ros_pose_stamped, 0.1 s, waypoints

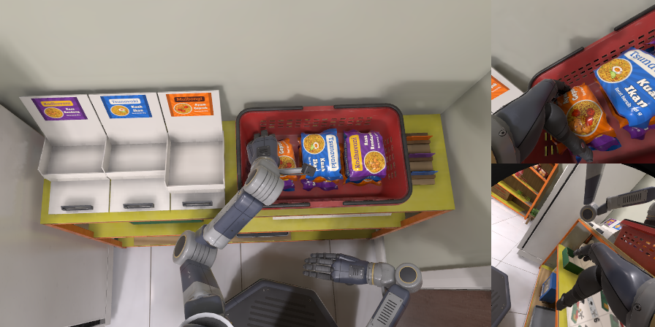R 288 -48 728, -3 50 -87, -6 86 50, 96, tips 15 -12 123, 21 106 124, 4 106 125, -13 107 122, -28 104 102. L 543 160 906, 5 -15 -99, -94 -33 0, 96, tips 16 30 113, 21 -99 125, 4 -98 125, -13 -98 122, -28 -97 106. Base. Camera 207 163 2061, 26 5 -96, 21 -98 0
right_pose: {position: {x: 0.2875, y: -0.0483, z: 0.7276}, orientation: {x: 0.035, y: -0.966, z: -0.258, w: 0.006}}
right_gripper: {position: 0.0960}
right_thumb: {thumb_x: 0.0150, thumb_y: -0.0121, thumb_z: 0.1231}
right_index: {index_x: 0.0211, index_y: 0.1057, index_z: 0.1242}
right_middle: {middle_x: 0.0040, middle_y: 0.1063, middle_z: 0.1253}
right_ring: {ring_x: -0.0125, ring_y: 0.1067, ring_z: 0.1216}
right_little: {little_x: -0.0282, little_y: 0.1044, little_z: 0.1022}
left_pose: {position: {x: 0.5434, y: 0.1603, z: 0.9056}, orientation: {x: 0.812, y: -0.578, z: 0.065, w: 0.046}}
left_gripper: {position: 0.0960}
left_thumb: {thumb_x: 0.0160, thumb_y: 0.0296, thumb_z: 0.1135}
left_index: {index_x: 0.0206, index_y: -0.0987, index_z: 0.1248}
left_middle: {middle_x: 0.0043, middle_y: -0.0979, middle_z: 0.1252}
left_ring: {ring_x: -0.0126, ring_y: -0.0979, ring_z: 0.1215}
left_little: {little_x: -0.0282, little_y: -0.0975, little_z: 0.1060}
base: {forward: 0.0000, left: 0.0000, turn_left: 0.000}

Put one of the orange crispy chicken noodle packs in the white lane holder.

right_pose: {position: {x: 0.2876, y: -0.0483, z: 0.7273}, orientation: {x: 0.034, y: -0.965, z: -0.259, w: 0.011}}
right_thumb: {thumb_x: 0.0149, thumb_y: -0.0120, thumb_z: 0.1231}
right_index: {index_x: 0.0211, index_y: 0.1056, index_z: 0.1243}
right_ring: {ring_x: -0.0126, ring_y: 0.1067, ring_z: 0.1216}
left_pose: {position: {x: 0.5448, y: 0.1610, z: 0.9072}, orientation: {x: 0.812, y: -0.578, z: 0.066, w: 0.042}}
left_thumb: {thumb_x: 0.0155, thumb_y: 0.0295, thumb_z: 0.1129}
left_index: {index_x: 0.0206, index_y: -0.0943, index_z: 0.1250}
left_middle: {middle_x: 0.0043, middle_y: -0.0948, middle_z: 0.1251}
left_ring: {ring_x: -0.0127, ring_y: -0.0963, ring_z: 0.1218}
left_little: {little_x: -0.0272, little_y: -0.0952, little_z: 0.1076}
base: {forward: -0.0005, left: 0.0008, turn_left: 0.000}
